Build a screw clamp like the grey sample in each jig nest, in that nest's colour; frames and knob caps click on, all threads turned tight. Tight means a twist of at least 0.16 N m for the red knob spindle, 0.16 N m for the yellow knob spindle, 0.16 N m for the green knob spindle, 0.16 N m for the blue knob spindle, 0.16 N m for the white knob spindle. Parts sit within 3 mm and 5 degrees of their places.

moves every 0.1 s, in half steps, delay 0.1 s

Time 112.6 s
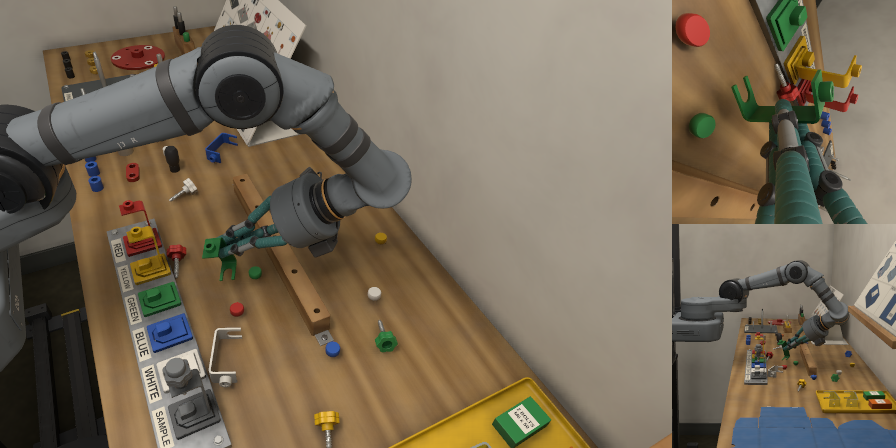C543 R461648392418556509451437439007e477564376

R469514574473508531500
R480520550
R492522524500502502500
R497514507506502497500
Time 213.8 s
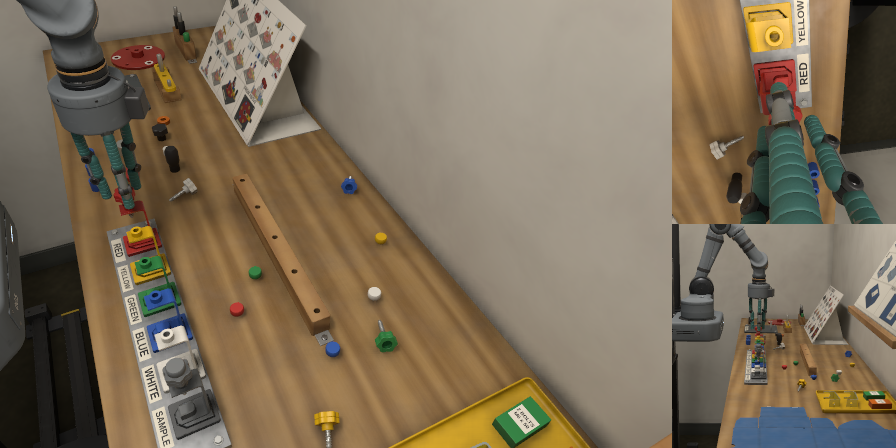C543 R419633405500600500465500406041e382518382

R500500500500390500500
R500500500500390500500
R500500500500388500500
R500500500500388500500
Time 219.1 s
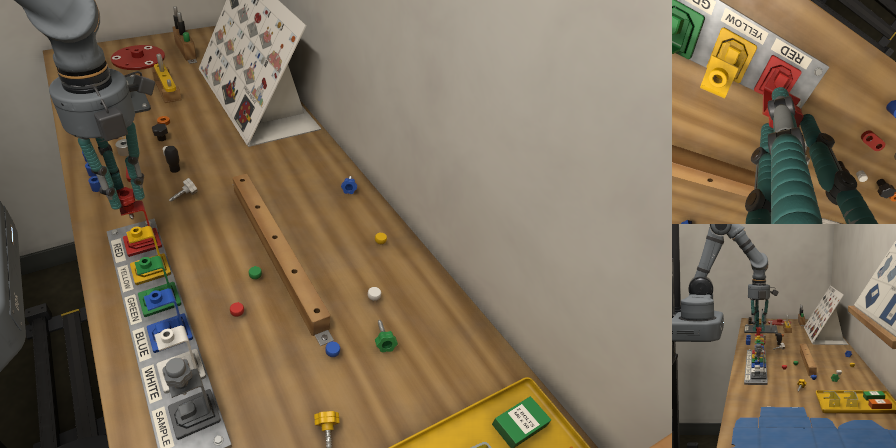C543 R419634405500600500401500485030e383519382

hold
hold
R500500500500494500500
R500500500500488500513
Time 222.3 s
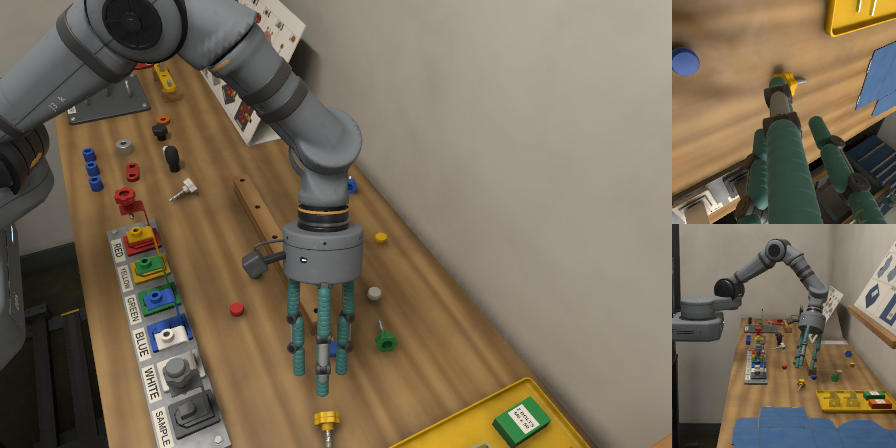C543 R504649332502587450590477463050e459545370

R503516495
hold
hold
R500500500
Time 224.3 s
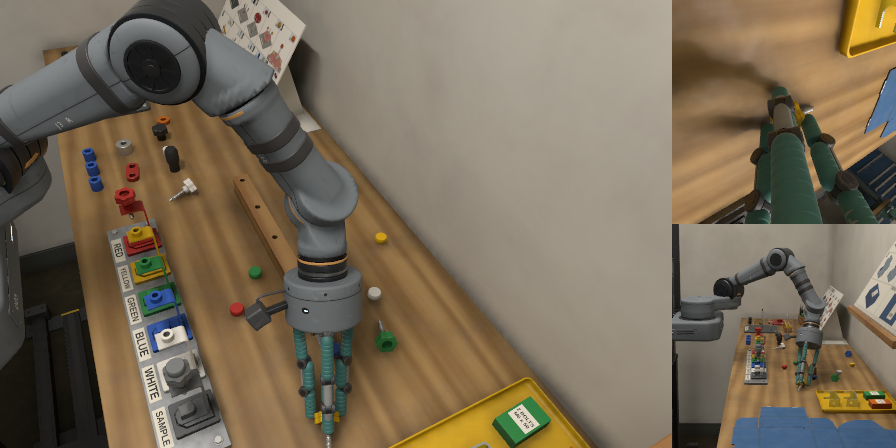C543 R505661326506587450591475466032e462552367

R500498500
R498480502502506498500
R496458503501514492500
R484440513499538480500
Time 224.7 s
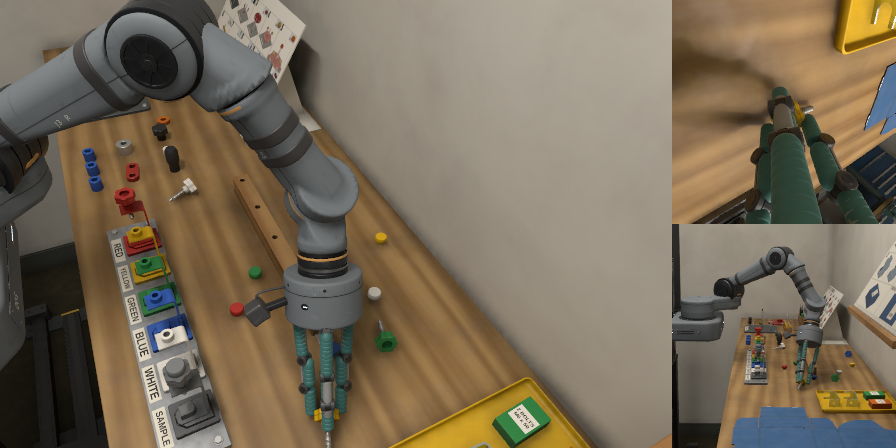C543 R505658327505587451589473463031e462551367

R471430523497562468500
R459432535496576460500
R452440540495582456500
R446448543495582454500
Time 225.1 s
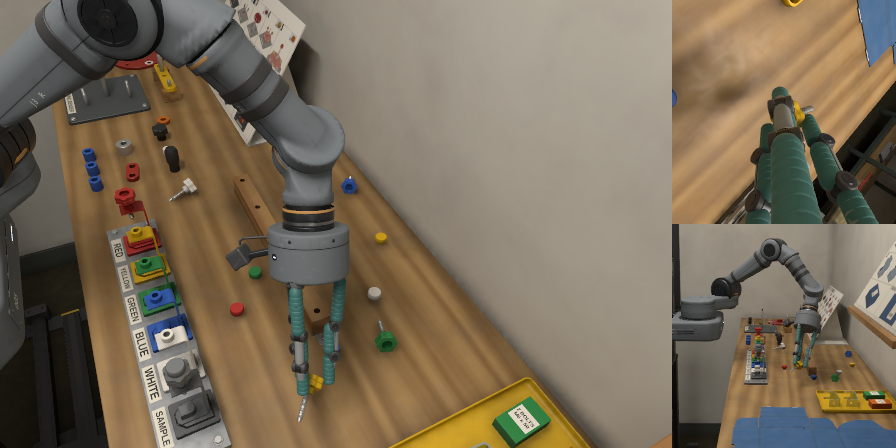C543 R498644332503585447554454430031e452543371

R443452546494582452500
R439456548492582451500
R437460551492582451500
R436466553492578451500
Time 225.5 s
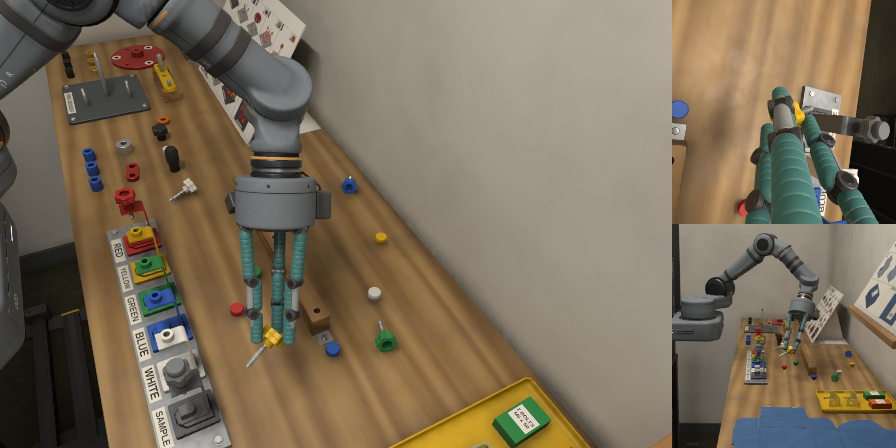C543 R486634342500582442486443419031e440539380

R434468555492578449500e445500535
R432470556490576449500
R430470558489576447500
R428474558487574447500
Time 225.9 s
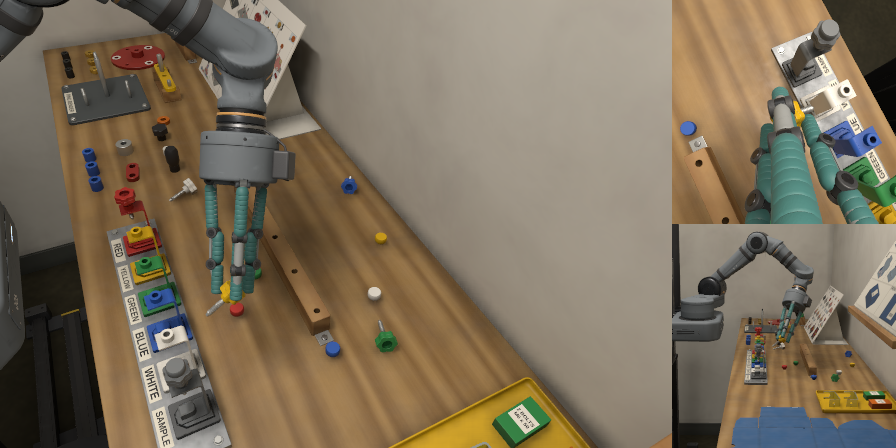C543 R471627354497578438426456449031e427537387

R429476560488570449500
R427478562488568449500
R425480563489568447500
R423482563487564447500
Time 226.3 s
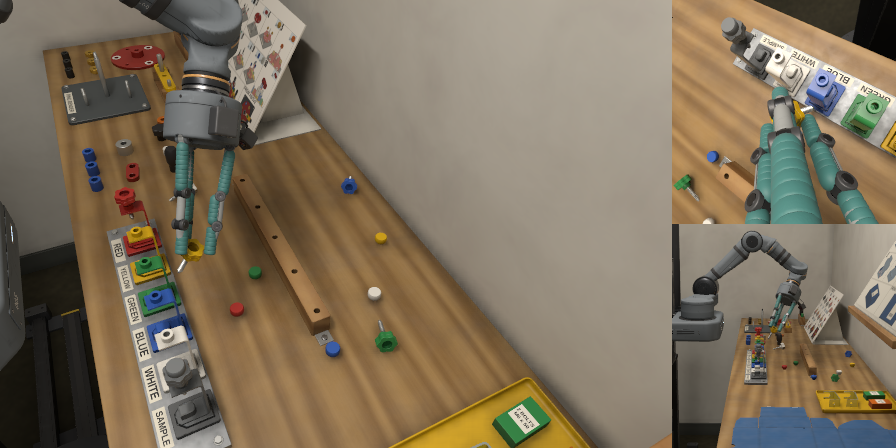C543 R455621368493575434401489498031e416536394

R419484566488562449500
R418488568488558453500
R418492568489550459500
R427502562492532473500
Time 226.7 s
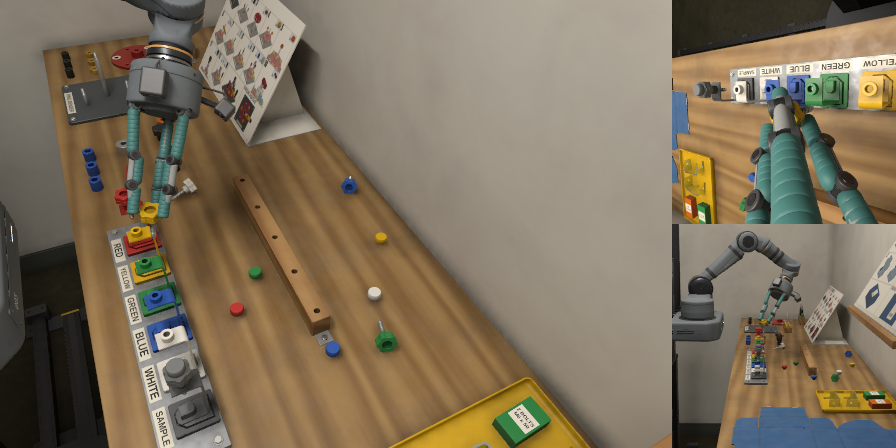C543 R436618384491571430415531543031e403537402

R439512550496516486500
R464522530e485518519
R489526510500500502500e497522509
R500518500
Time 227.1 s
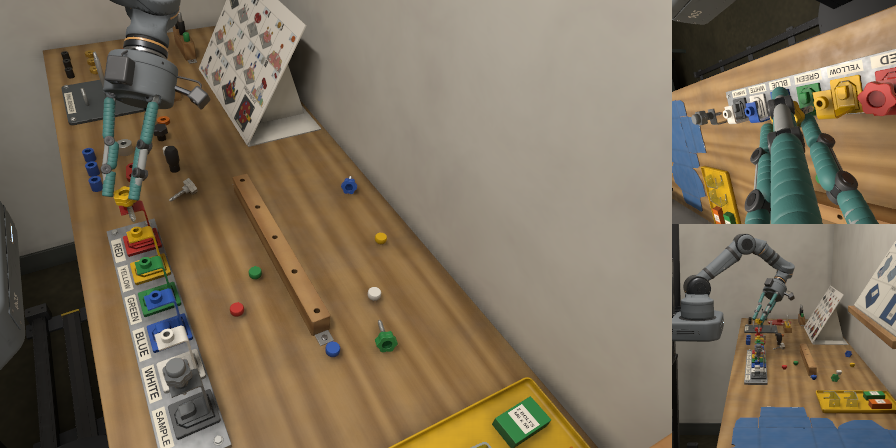C543 R427621391490570429420537548031e398540407

R502506500502500502500
hold
hold
R500502498500500500507
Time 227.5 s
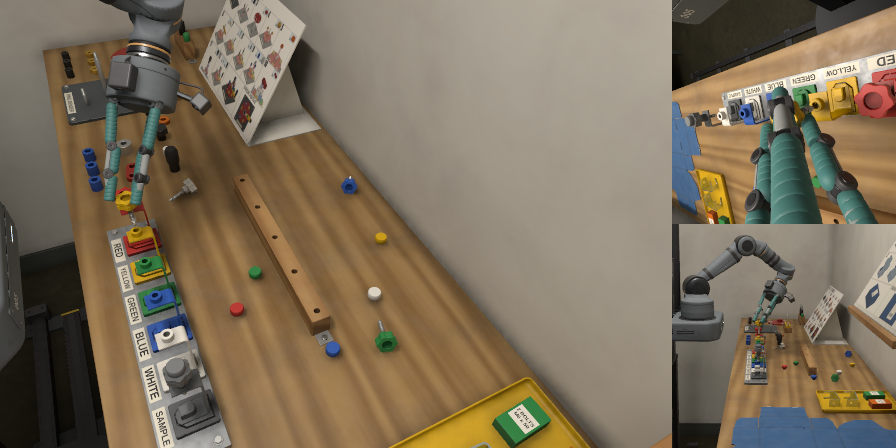C543 R427623391489571430420536548031e399541407

R500506498
R498510498
R498512498
R500512500
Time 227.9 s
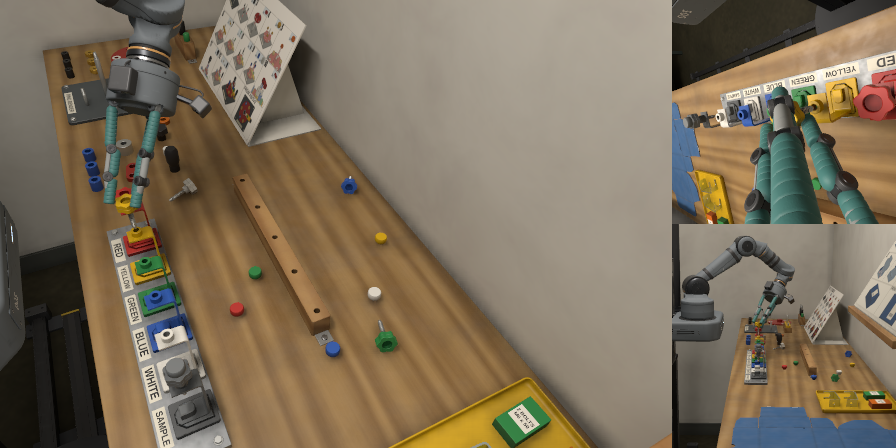C543 R427624391489570430420536548032e399542407

R500510500
R500508500
R500504500
R500504500
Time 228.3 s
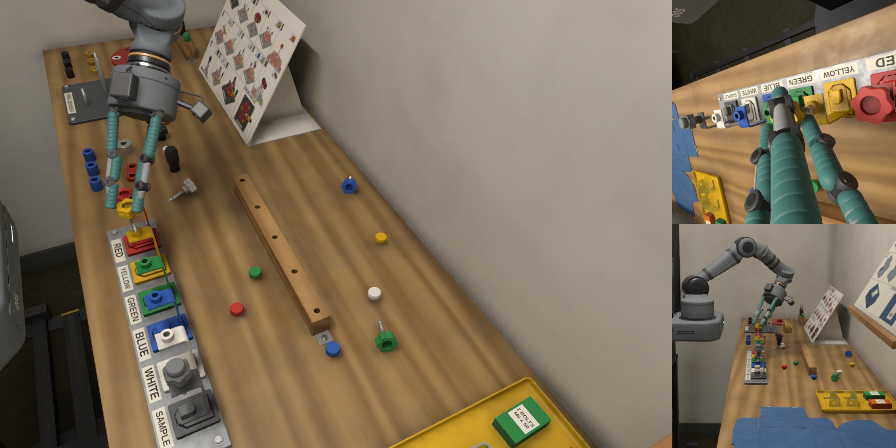C543 R427626391489570430420536548032e399543407

R502504500
R500500500
hold
hold
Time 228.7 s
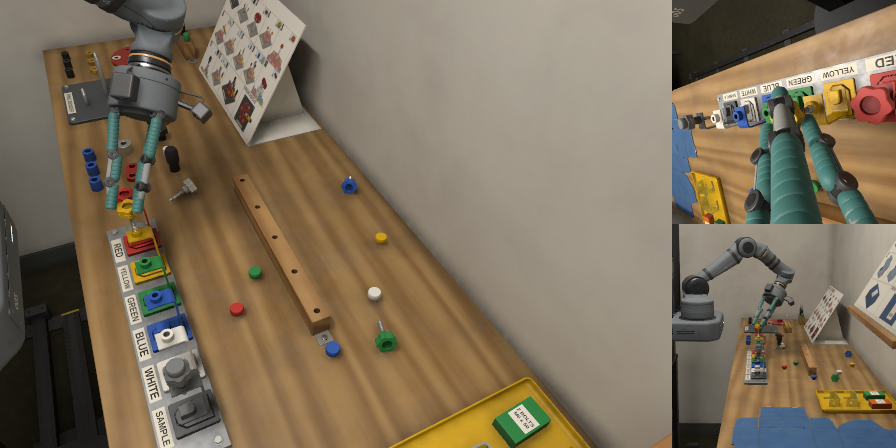C543 R427626391489570430420536548032e399543407

hold
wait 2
R500500500500500500511
hold
hold
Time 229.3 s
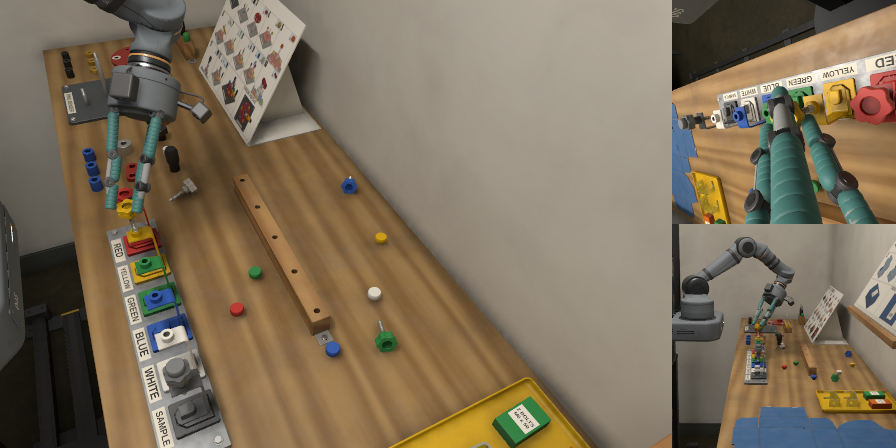C543 R427626391489571430420536548034e399543407

hold
R500498502
R502488512503496504500
R503478522506490509507
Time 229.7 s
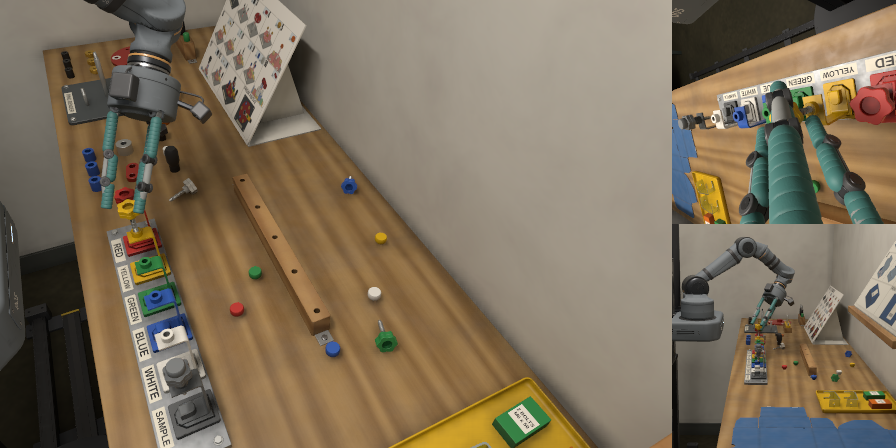C543 R427626391489571430420535548043e399543407

R503478518517468528500
R501484508530444546500
R502488498535428553500
R501492496537420553500
